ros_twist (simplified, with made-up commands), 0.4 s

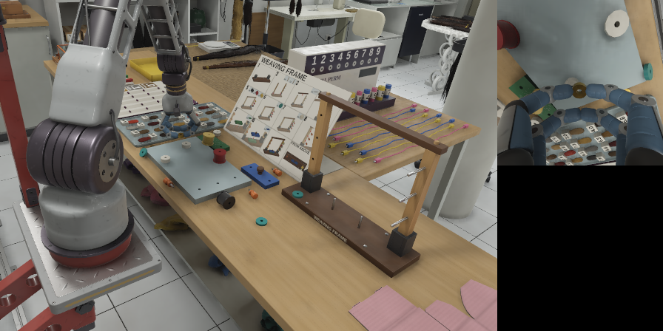R 662 355 66, 11 4 -99, -89 46 -8, 15, tips 19 -16 131, 18 15 131, -18 7 130, -18 -6 130. Base. Camera 120 -678 648, 54 67 -51, 81 -59 8

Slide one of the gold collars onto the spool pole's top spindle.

twist: {linear: {x: 0.120, y: -0.173, z: 0.039}, angular: {x: 0.36, y: -0.26, z: -1.09}}
gripper: {position: 0.000}
thumb: {thumb_x: 0.000, thumb_y: 0.000, thumb_z: 0.000}
index: {index_x: 0.000, index_y: 0.000, index_z: 0.000}
middle: {middle_x: 0.000, middle_y: 0.000, middle_z: 0.000}
ring: {ring_x: 0.000, ring_y: 0.000, ring_z: 0.000}
cmd_vel: {linear: {x: 0.000, y: 0.000}, angular: {z: 0.000}}
